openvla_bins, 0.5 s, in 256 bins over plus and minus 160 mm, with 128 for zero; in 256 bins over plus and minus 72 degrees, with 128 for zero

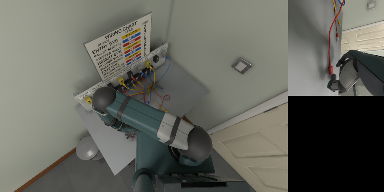R -73 299 888, 15 86 48, 98 -18 2, 16, tips 17 25 107, 17 69 108, 6 43 74. Camera 941, 0 -47 -88

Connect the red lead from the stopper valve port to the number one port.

129 134 141 123 127 126 42 128 128 128 128 128 128 128 128 128
